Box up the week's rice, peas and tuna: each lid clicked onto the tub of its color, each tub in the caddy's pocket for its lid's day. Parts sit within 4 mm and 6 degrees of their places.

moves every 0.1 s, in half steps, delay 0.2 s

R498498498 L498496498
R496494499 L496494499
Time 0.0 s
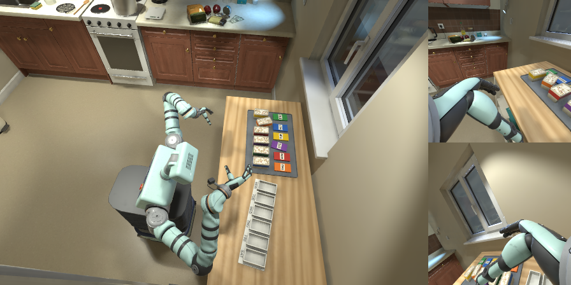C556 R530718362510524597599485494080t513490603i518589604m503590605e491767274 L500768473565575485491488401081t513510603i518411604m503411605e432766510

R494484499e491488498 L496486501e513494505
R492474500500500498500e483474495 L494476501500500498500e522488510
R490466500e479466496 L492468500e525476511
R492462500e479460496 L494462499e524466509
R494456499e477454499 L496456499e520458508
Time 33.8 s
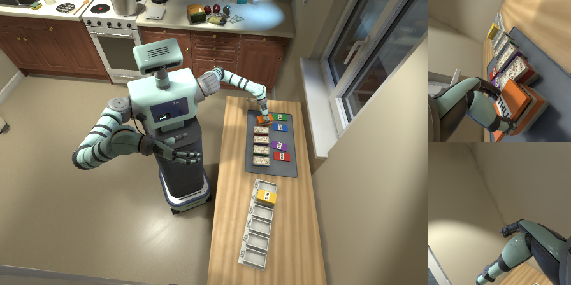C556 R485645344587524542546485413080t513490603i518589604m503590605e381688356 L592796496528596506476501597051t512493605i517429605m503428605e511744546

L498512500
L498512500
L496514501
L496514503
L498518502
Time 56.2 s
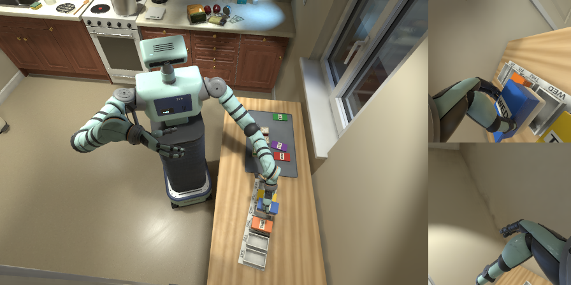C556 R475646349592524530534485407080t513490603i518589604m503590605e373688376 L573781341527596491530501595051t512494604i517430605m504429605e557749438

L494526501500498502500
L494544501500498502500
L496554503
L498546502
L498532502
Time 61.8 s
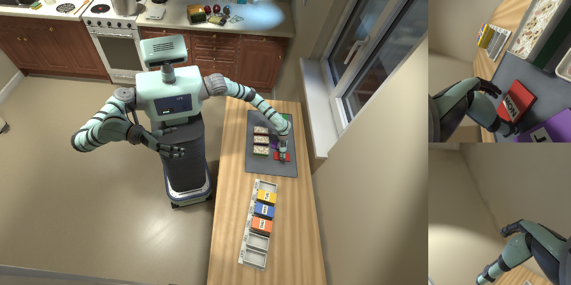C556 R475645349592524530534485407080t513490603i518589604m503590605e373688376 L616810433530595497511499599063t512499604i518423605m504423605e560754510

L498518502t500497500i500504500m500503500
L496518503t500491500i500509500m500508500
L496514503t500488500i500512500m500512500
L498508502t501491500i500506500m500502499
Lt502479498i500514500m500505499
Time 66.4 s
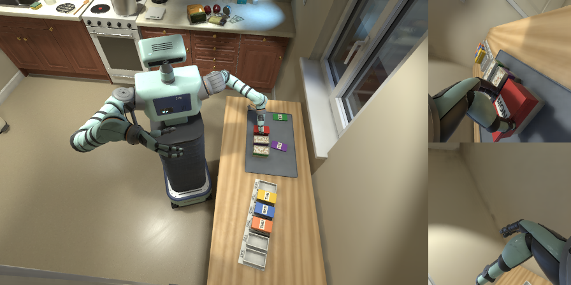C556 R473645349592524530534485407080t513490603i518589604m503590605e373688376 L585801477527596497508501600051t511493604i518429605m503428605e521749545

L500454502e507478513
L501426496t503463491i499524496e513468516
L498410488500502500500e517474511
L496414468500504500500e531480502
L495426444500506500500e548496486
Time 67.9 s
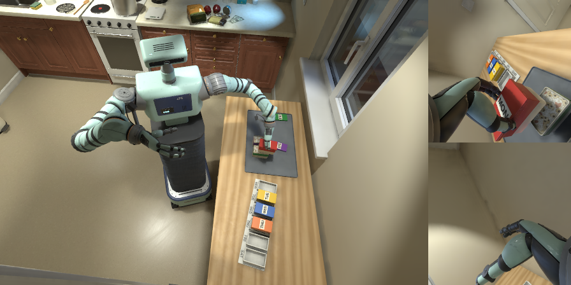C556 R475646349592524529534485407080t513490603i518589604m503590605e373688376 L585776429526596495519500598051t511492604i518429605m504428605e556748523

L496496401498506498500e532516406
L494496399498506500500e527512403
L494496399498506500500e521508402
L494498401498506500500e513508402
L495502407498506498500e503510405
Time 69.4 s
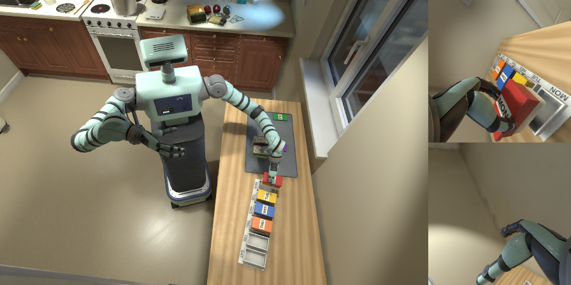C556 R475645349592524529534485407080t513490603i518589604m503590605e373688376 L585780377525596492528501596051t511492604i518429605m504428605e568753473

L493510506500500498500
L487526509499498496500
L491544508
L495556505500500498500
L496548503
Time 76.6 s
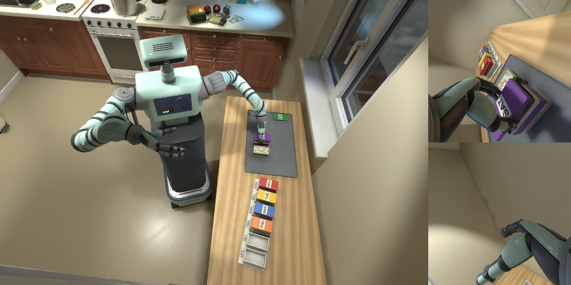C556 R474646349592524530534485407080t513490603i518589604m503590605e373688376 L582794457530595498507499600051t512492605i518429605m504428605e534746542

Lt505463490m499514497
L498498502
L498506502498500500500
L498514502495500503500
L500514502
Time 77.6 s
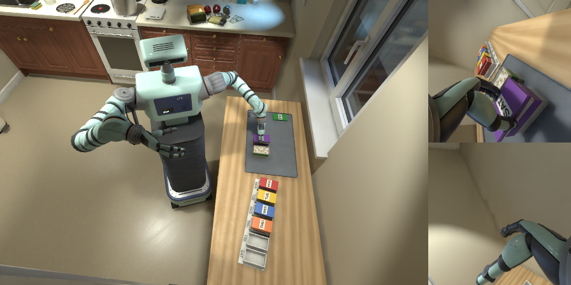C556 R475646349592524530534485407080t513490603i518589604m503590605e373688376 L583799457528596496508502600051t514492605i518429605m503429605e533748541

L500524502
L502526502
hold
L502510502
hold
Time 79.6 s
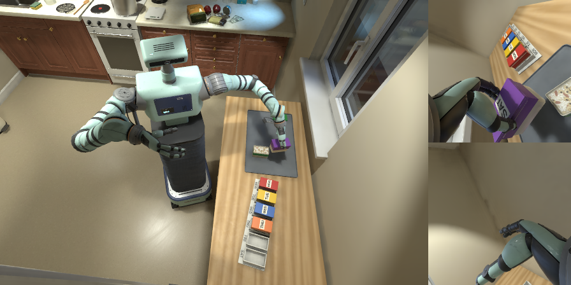C556 R475646349592524529534485407080t513490603i518589604m503590605e373688376 L605774430528596503486501599051t513493604i518429605m503429605e565739519

L536512456
L520512476
L506510491500498498500
L500504498
L496500501
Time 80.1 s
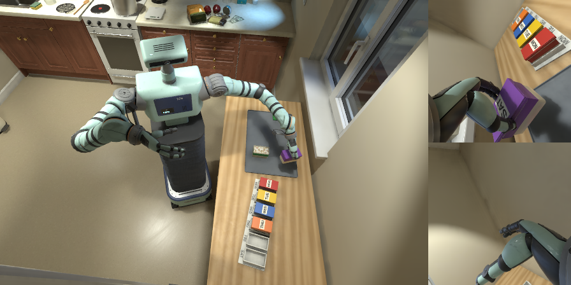C556 R475646349592524529534485407080t513490603i518589604m503590605e373688376 L617777415528596505477501597051t512493604i518429605m504429605e572740503

hold
hold
hold
B503500497
B510498486
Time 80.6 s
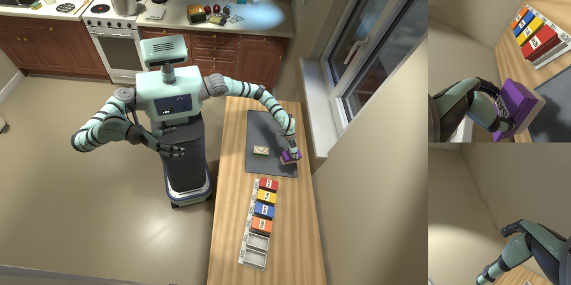C556 R475645349592524529534485407080t513490603i518589604m503590605e373688376 L618779414528596506477501597051t512493604i518429605m504429605e572741502

B521495472
B532492458
B541490446
B547488437
B552486431
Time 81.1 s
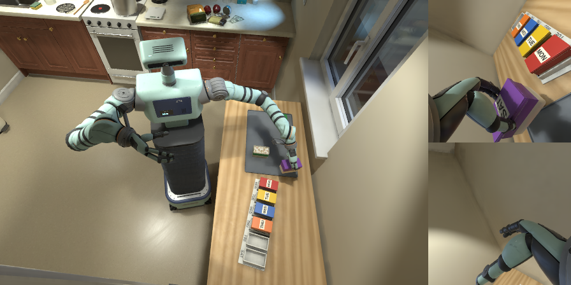C556 R465644341594525522526484405080t513490603i518589604m503590605e366688373 L613778394528596502484502599051t511493604i518429605m504429605e574741483

B554486429
B553486430
B549487434
B543489442
B536491452
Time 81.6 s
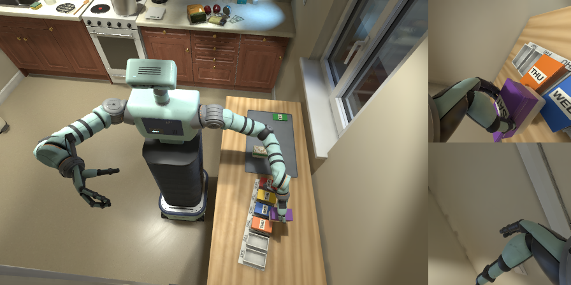C556 R428646308597524497501485401080t513490603i518589604m503590605e341688369 L585779323528596496510501599051t511493604i518429605m504429605e570741421

L502494510498500500500 B527494465
B515497480
hold
Lt504463490
hold
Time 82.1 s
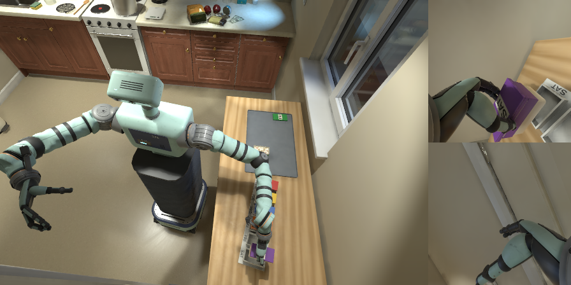C556 R401646295595524482485485402080t513490603i518589604m503590605e325688369 L558779285528596492526501597051t511493604i518429605m504429605e560741385

hold
hold
hold
hold
hold
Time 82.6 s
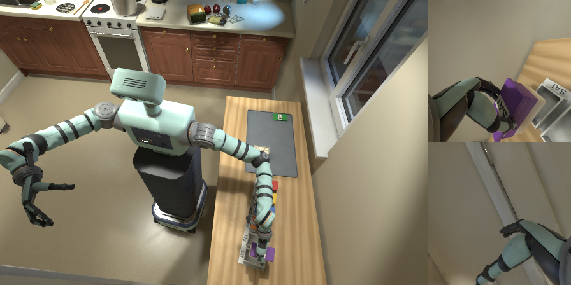C556 R402645297595524482485485402080t513490603i518589604m503590605e326688369 L559779286527596491526502597051t512493604i518429605m504429605e560741385

hold
hold
L488504500495504497500
L477516497493508493500
L483532497495506495500
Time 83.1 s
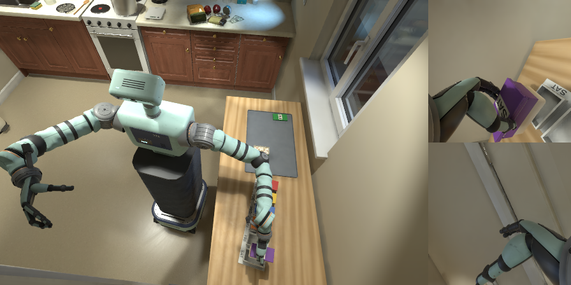C556 R402645297595524482485485402080t513490603i518589604m503590605e325688369 L559779286527596491526502597051t512493604i518429605m504428605e560741385

L492546502
L499538504
L499520504
L499508504
L499502504
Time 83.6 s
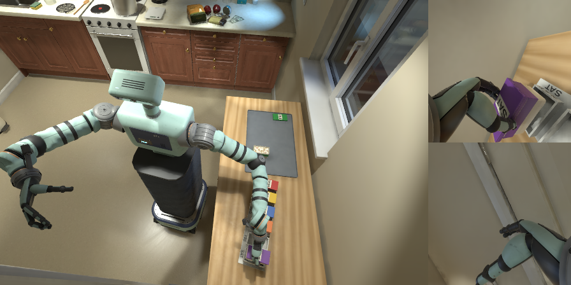C556 R402646297595524482485485402080t513490603i518589604m503590605e326688369 L556789285530595487530504595051t512493604i518429605m504428605e557747386

hold
hold
hold
hold
L496502501498502500500
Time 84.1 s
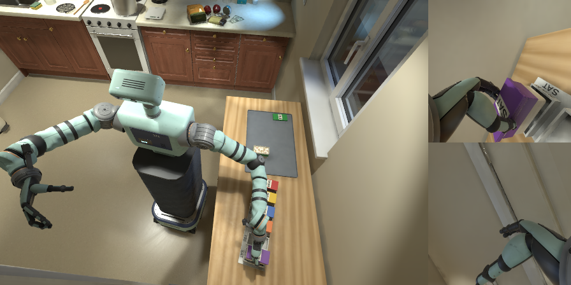C556 R402646297595524482485485402080t513490603i518589604m503590605e326688369 L556791285530595487530504595051t512493604i518429605m504428605e557748386

L496512501496502499500
L496518501
L496522503
L499524504
L499522504t502472495i499518497m500510498
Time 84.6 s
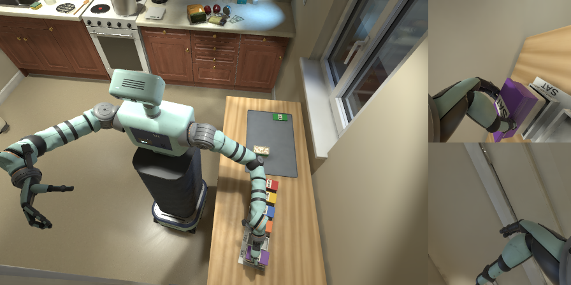C556 R402646297595524482485485402080t513490603i518589604m503590605e326688369 L556794285530594485531506595051t512493604i518429605m504428605e555750386

L498516502t501490500i500506500m500504500
L498508502t500501500i500499500m500499500
Lt500501500i500499500
Li500499500m500499500
Lt501492500i500504500m500503500
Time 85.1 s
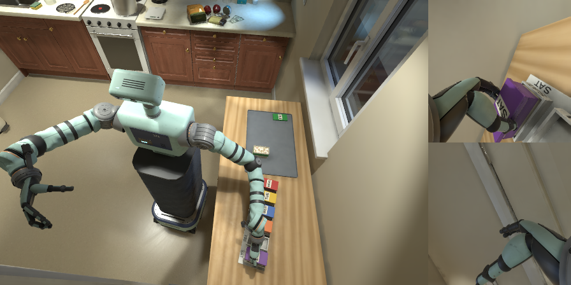C556 R402646297595524482485485402080t513490603i518589604m503590605e326688369 L556800285530594485531506595054t513494604i518428606m503428605e554753386

Lt501482499i500510500m500506500
hold
Lt500496500i500503500m500502500
Lt500503500i500499500m500499500
Lt500504500i500498500m500498500
Li500498500m500498500
Lt500502500
hold
L498494502t500501500
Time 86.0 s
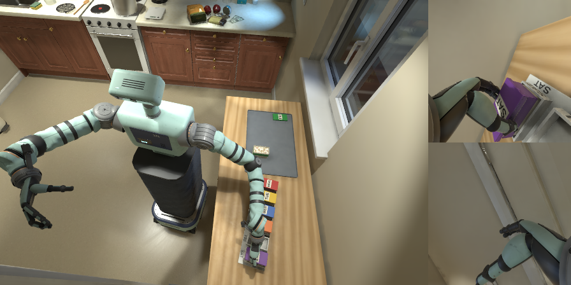C556 R402646297595524482485485402080t513490603i518589604m503590605e326688369 L556800285530594485531506595059t513496605i518425606m503425606e553753386

L498492502t500504500i500497500m500497500
L503478505
L508464511500504500500
L526460527502514502500t500501500e526464519
L543460542504526501500e535450530
L553472550506532499500
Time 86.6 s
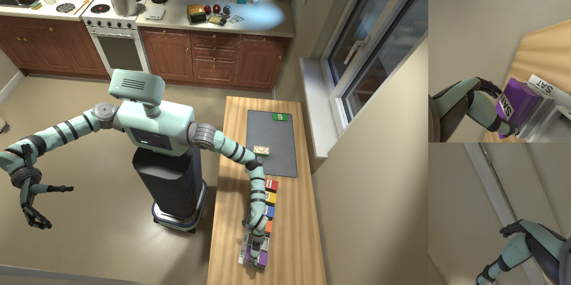C556 R402646297595524482485485402080t513490603i518589604m503590605e326688369 L557796286530594484532506595066t512500605i518422606m503422606e555750387

L558486555506534499500
L558492555506534499500
L555498550506532499500
L541502539504524499500
L526504527502514500500
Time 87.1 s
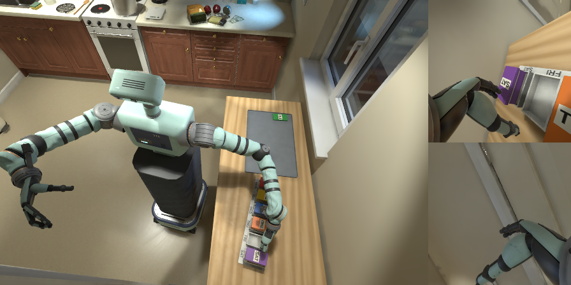C556 R402645297595524482485485402080t513490603i518589604m503590605e326688369 L571791299525595481558501582066t512500605i518422606m503422606e562739396

L513504516502506500500
L506504509
hold
L498498502500500500500
hold
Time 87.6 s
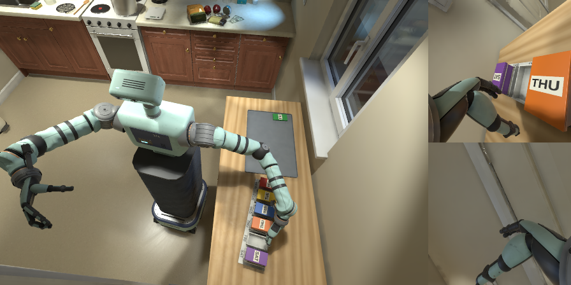C556 R402646297595524482485485402080t513490603i518589604m503590605e326688369 L578793305523595480568499574066t512500605i518422606m503422606e562740397

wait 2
B495501505
B487502513
B477504521
B468506530
B460506538
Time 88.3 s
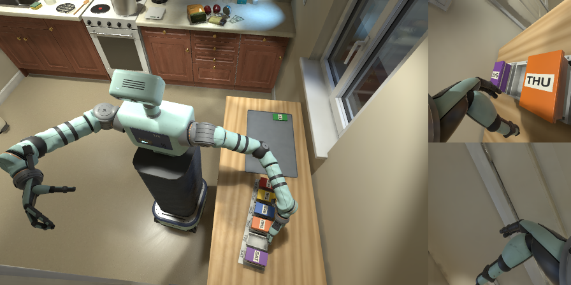C556 R404646297596524484487485402080t513490603i518589604m503590605e328688369 L580793309523595481566498575066t512500605i518422606m503422606e563740402

L504496509 B452507545
B446508551
B441509556
B437509560
B434509562
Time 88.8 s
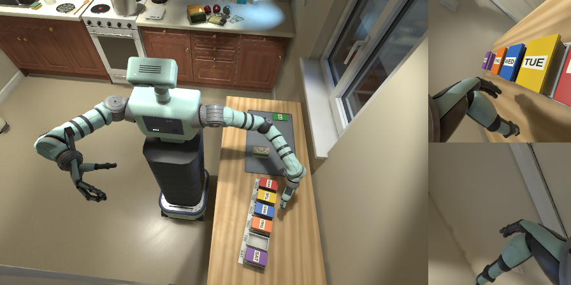C556 R432645317597524498502485401080t513490603i518589604m503590605e345688375 L605793356526595485554499584066t512500605i518422606m503422606e573740444

B433509563
B433509563
B435508562
B438508558
B443508554
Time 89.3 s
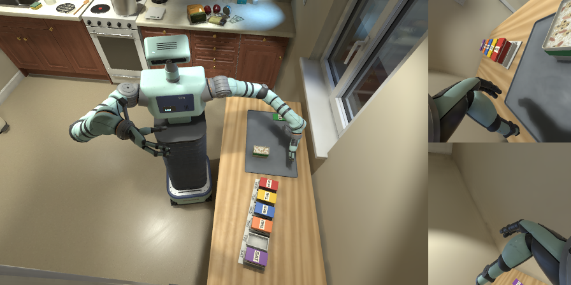C556 R468645354595524521525485404080t513490603i518589604m503590605e369688389 L626793432529595491533499594066t512500605i518422606m503422606e575740510

B449508549
B456507542
B464506534
B473504526
B481503517
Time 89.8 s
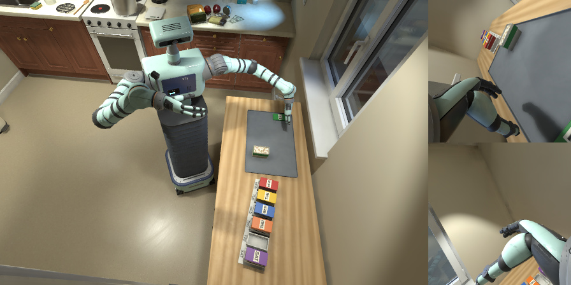C556 R490645391589524539543484411080t513490603i518589604m503590605e386689405 L630793498530595497513499599066t512500605i518422606m503422606e564740563

B491502508
hold
hold
hold
hold
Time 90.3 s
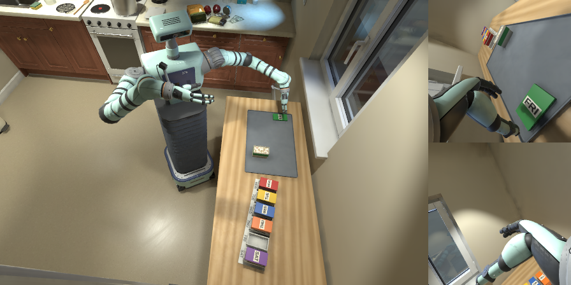C556 R494645402586524544548484414080t513490603i518589604m503590605e391689410 L628793517530595498508499600066t512500605i518422606m503422606e559740579

hold
L488510511
L482530510
L487550507
L495560503
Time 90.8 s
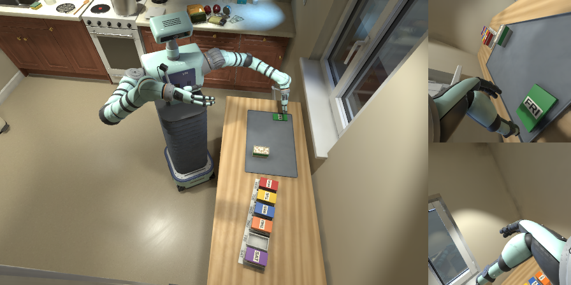C556 R495645401586524544548485414080t513490603i518589604m503590605e391688410 L628794516530595499508499600066t512500605i518422606m503422606e559741579

L498550498
L498532500
L496516503
R495496503 L496506503
hold
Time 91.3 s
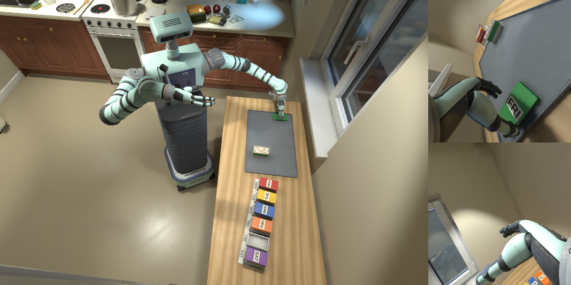C556 R495646400586524544548485414080t513490603i518589604m503590605e391688410 L627808517530595498508499600066t512500605i518422606m503422606e556748575

hold
hold
L498506498
L497516495
L497516495
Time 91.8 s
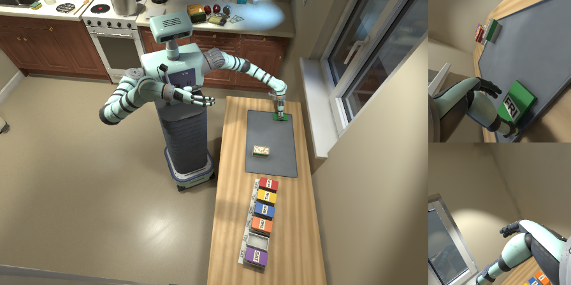C556 R495646400586524544548485414080t513490603i518589604m503590605e391688410 L626810517530595499508499600066t512500605i518422606m503422606e556749575

L499510496
L498506498
L498502498
L497500496
L497502495t501499500
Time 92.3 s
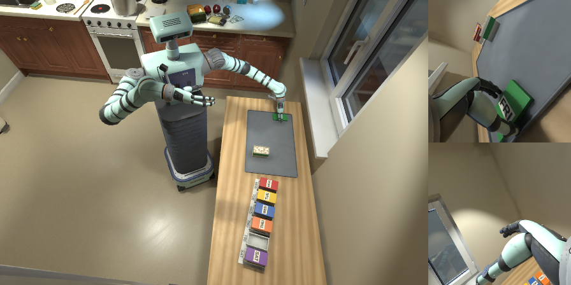C556 R495646400586524544548485414080t513490603i518589604m503590605e391688410 L626814516530595499508499600067t512501604i518422606m503422606e556752572

L498502490t501498500
L497500486t502496501
L498500488t502494501
L498498492t501497501
hold
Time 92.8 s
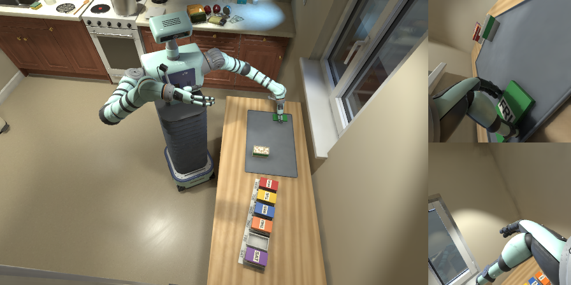C556 R495646400586524544548485414080t513490603i518589604m503590605e391688410 L626814513530595499508499600067t513501604i518422606m503422606e556752571

Lt500501500
hold
L496496501
hold
L497496505
